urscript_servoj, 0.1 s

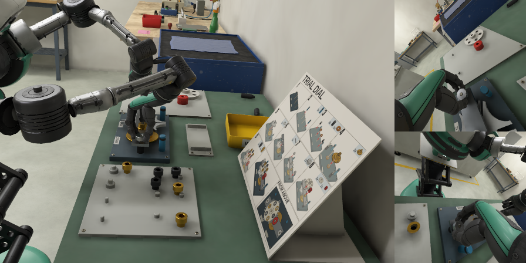R joints 111 25 -85 64 128 -104 -92, 545 -85 58, -1 -1 -100, -75 66 0, 22, tips 17 27 125, 24 63 125, 6 65 125, -10 40 62, -21 39 56. L joints 140 23 -122 90 102 -106 145, 549 171 58, 0 0 -100, 2 -100 0, 22, tips 15 -29 124, 25 -65 126, 6 -65 125, -10 -40 61, -21 -40 55. Torso joints 133. Base. Camera 576 -1061 505, 11 91 -40, 99 -8 9
servoj([1.9382, 0.4442, -1.4817, 1.1169, 2.2382, -1.8078, -1.6118]) # right
rq_move(197) # right
set_thumb([0.017, 0.027, 0.125]) # right
set_index([0.024, 0.063, 0.125]) # right
set_middle([0.006, 0.065, 0.125]) # right
set_ring([-0.010, 0.040, 0.062]) # right
set_little([-0.021, 0.039, 0.056]) # right
servoj([2.4469, 0.3986, -2.1279, 1.5749, 1.7718, -1.8559, 2.5346]) # left
rq_move(198) # left
set_thumb([0.015, -0.029, 0.124]) # left
set_index([0.025, -0.065, 0.126]) # left
set_middle([0.006, -0.065, 0.125]) # left
set_ring([-0.010, -0.040, 0.061]) # left
set_little([-0.021, -0.040, 0.055]) # left
set_torso([0.133])
set_base([0.000, 0.000, 0.0000])

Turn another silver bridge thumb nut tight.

servoj([1.9365, 0.6246, -1.4926, 1.3472, 2.2236, -1.4999, -1.2046]) # right
rq_move(236) # right
set_thumb([0.016, 0.045, 0.120]) # right
set_index([0.022, 0.055, 0.123]) # right
set_middle([0.006, 0.057, 0.122]) # right
set_ring([-0.010, 0.040, 0.059]) # right
set_little([-0.021, 0.039, 0.054]) # right
servoj([2.5099, 0.5263, -2.1334, 1.8031, 1.5708, -1.6734, 2.2207]) # left
rq_move(237) # left
set_thumb([0.016, -0.046, 0.119]) # left
set_index([0.023, -0.056, 0.123]) # left
set_middle([0.006, -0.058, 0.122]) # left
set_ring([-0.010, -0.040, 0.058]) # left
set_little([-0.021, -0.039, 0.054]) # left
set_torso([0.135])
set_base([0.000, 0.000, 0.0005])
